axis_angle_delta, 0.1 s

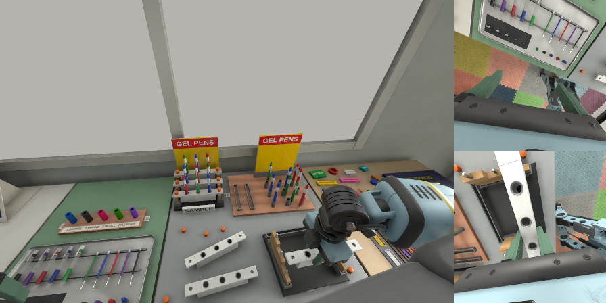R 267 -316 133, 0 0 -100, -100 10 0, 27. L 326 382 237, 1 0 -100, 0 -100 0, 110. Base. Head -16 36. Camera 119 -24 647, 78 -22 -59, -27 -96 0

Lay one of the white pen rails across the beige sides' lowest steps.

right position: -0.4 -0.1 -3.8; rotation: -0.88 0.47 0.00 0.1; gripper: 1.7
left position: 0.0 0.0 0.0
head: -0.1 0.1
